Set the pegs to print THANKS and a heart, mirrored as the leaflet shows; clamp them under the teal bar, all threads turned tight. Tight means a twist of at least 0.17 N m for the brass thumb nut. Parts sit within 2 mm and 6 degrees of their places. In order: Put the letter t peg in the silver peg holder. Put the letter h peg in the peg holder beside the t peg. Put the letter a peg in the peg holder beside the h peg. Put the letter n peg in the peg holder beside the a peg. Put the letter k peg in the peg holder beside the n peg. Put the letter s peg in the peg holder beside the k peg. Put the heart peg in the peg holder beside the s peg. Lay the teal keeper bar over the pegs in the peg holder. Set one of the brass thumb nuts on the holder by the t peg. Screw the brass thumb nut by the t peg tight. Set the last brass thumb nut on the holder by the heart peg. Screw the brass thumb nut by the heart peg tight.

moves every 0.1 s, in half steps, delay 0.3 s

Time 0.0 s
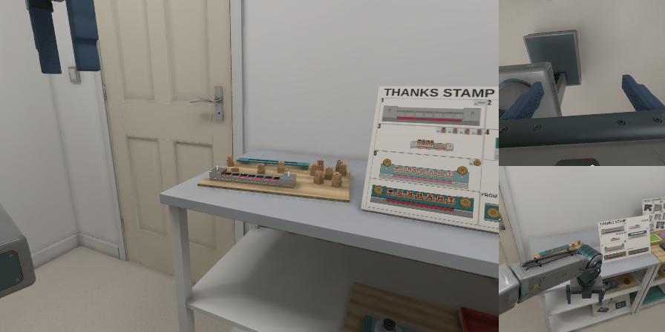C516 R448496336500600499574499433110e362420341

hold
B500500497
B501500489
B502500478
B503500465
B504500454
R499500497 B506500444
B507500435
B507500428
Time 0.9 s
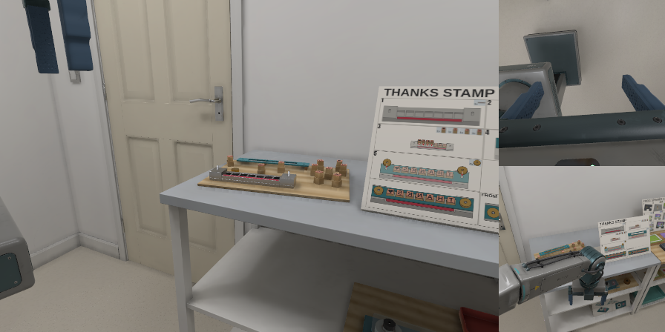C516 R448496331500600499570499428110e363420342

B507499422
B508499417
B508499414
B508499412
B508499413
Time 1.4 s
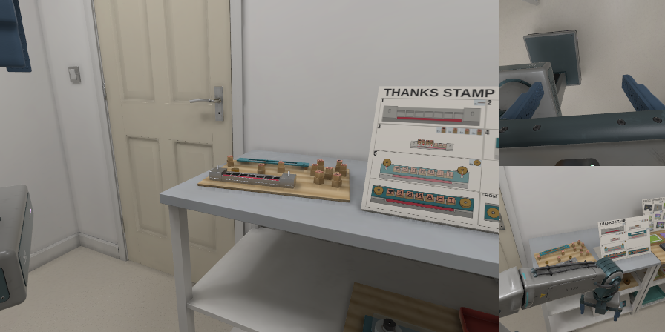C516 R446496313500600499551499414110e366420344

B508499414
B508499418
B508499423
B507499430
B506499438
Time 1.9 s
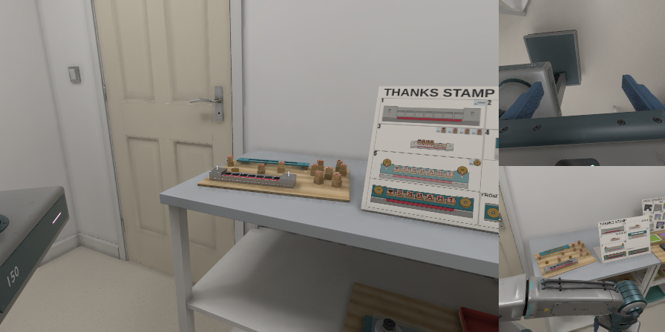C516 R438496292499600499523499403110e370420345

B505500447
B504500457
B503500467
B502500478
hold
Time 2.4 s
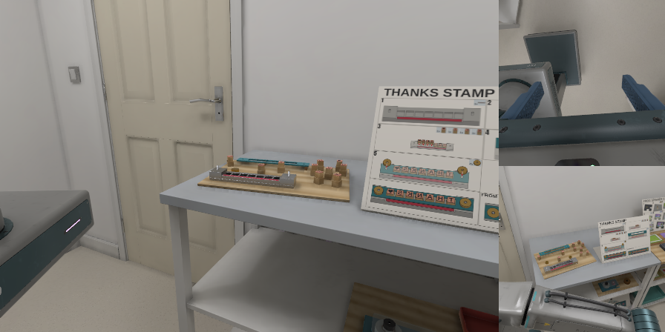C516 R427496279499600499501499400110e373420346

R503500501 B501500503
B504500514
B508500526
B512500537
R503500501 B516500547
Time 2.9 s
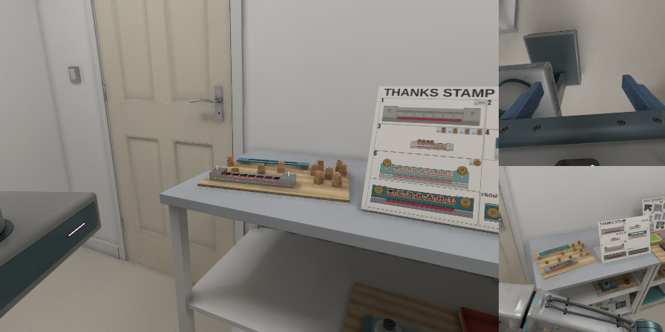C516 R425496276499600499496499400110e374420346

B519501556
B522501565
B524501573
B526502578
B527502584
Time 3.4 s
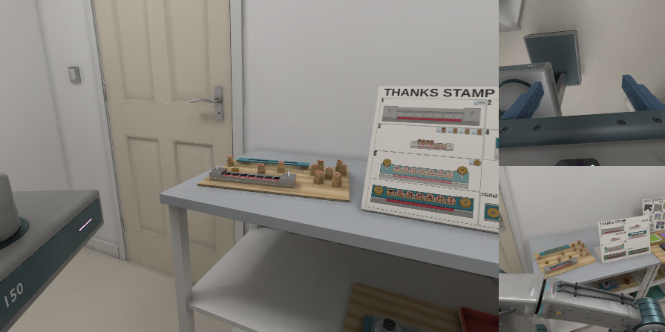C516 R442496285499600499510499401110e382420346

B528502588
B529503588
B530503590
B530503589
B529503585
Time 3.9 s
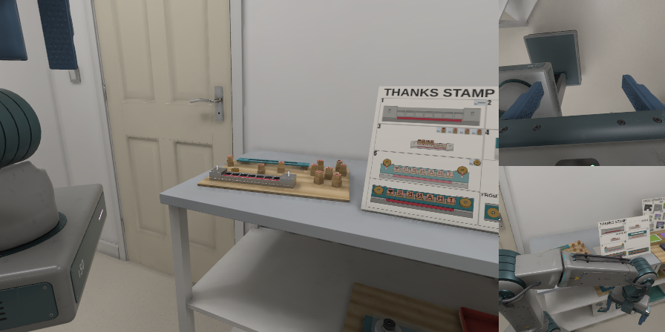C516 R469496307500600499537499407110e395420349

B527502582
B526502576
B524502570
B522502563
B518502554
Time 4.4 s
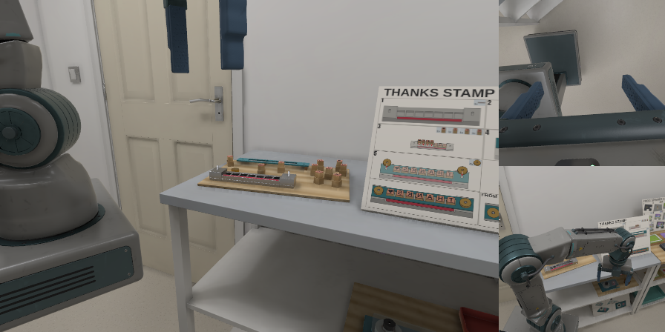C516 R490496338500600499563499422110e407420357

B515501543
B512501534
B508501523
B504501514
R500500497
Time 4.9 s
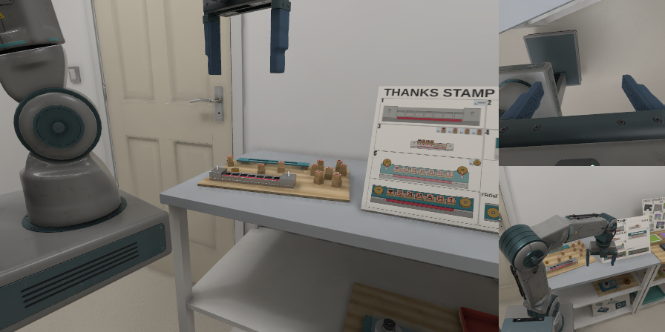C516 R499496362500600499577499436110e413420363

hold
hold
hold
R500496517 B500500500
R503494541
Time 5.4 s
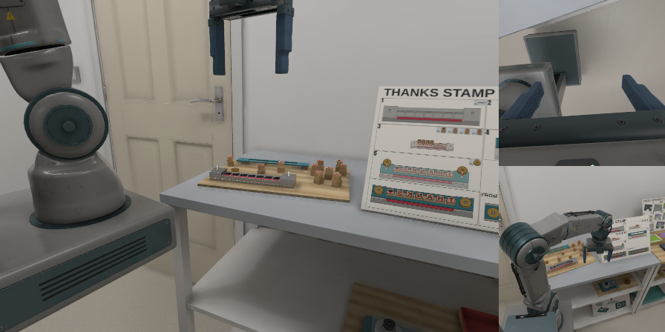C516 R500496366500600499579499439110e413420364

R506494578
R508498606
R510500627
R510500635502500501500
R510500637
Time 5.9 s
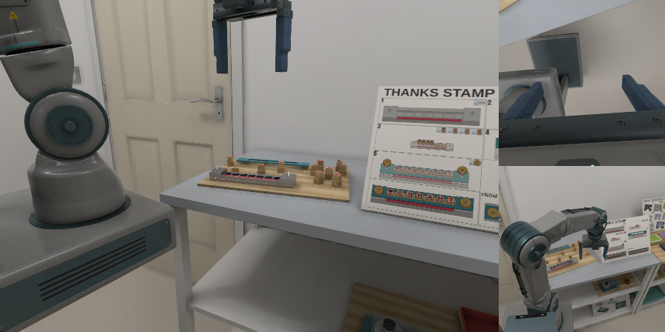C516 R501495379500600499579499439110e416420366

R510500637
R510500635
R508500623
R507500593
R504500560
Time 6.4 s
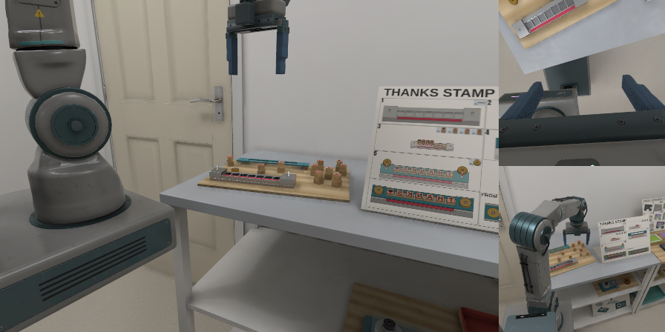C516 R505495413500600499579500439110e427419376

R502500528
hold
hold
hold
hold
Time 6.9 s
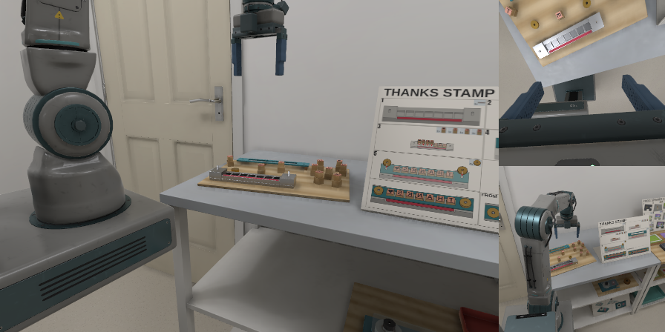C516 R506495428500600499579500439110e433420382

hold
R493522517500492500460
R484548540500480500460
R469580578500464500460
R458600608500450500460
R448612625500440500464
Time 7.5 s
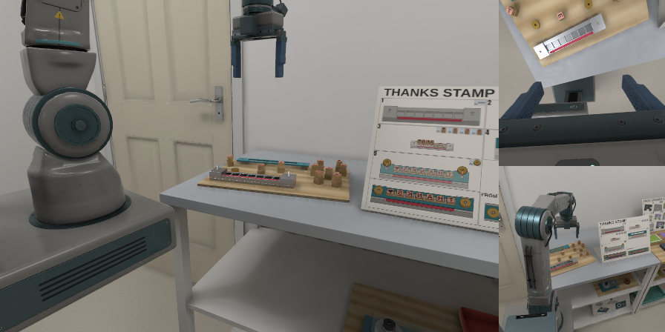C516 R505499431500600500582500443080e433420383

R446614631500436500500
R445612633503436500500
R446612631503438500500
R451612620503444500500
R458610600500452500500
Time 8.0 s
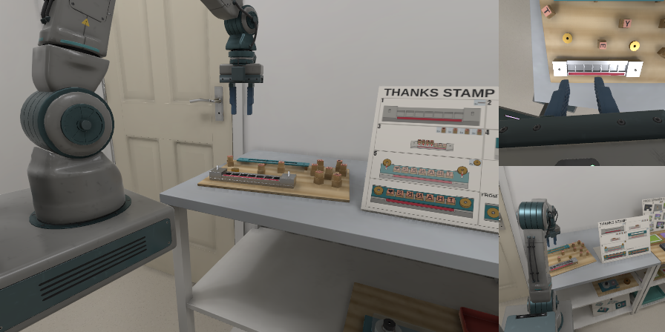C516 R493526461500600499599500489034e444425402

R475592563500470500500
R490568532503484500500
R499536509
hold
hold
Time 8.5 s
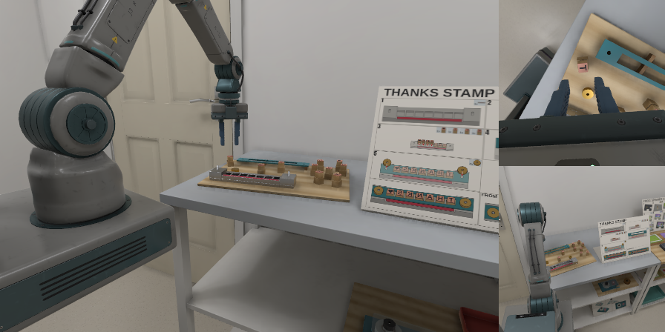C516 R485550482500600499597500524034e452436422

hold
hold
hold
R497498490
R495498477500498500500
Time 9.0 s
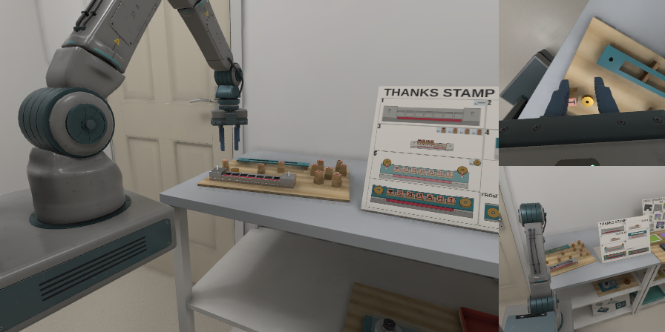C516 R485552482500600500597500524034e453437422

R492498455
R492498443498496499500
R491498447
R492500463500498500500
R497502480
